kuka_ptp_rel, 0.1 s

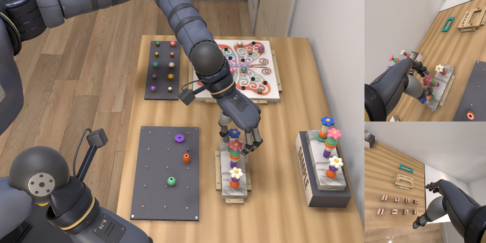R joints 96 45 -76 102 -112 87 -125, 587 -186 243, 0 0 -100, 100 0 0, 96, tips 15 -12 123, 21 106 124, 4 106 125, -13 107 122, -28 104 102. L joints 98 51 -103 96 70 -53 42, 626 233 103, 0 0 -100, -98 20 0, 37, tips 15 -21 125, 23 -73 125, 6 -73 126, -10 -40 63, -22 -40 58. Torso joints 619. Camera 782 -426 890, -28 62 -73, 91 41 0

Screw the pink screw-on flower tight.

R: PTP_REL {A1 -0.05, A2 0.08, A3 0.00, A4 0.07, A5 -0.02, A6 -0.05, A7 0.01}
L: PTP_REL {A1 0.30, A2 -2.40, A3 -0.40, A4 0.34, A5 -3.44, A6 -6.90, A7 12.69}
L: GRIP(37.1)
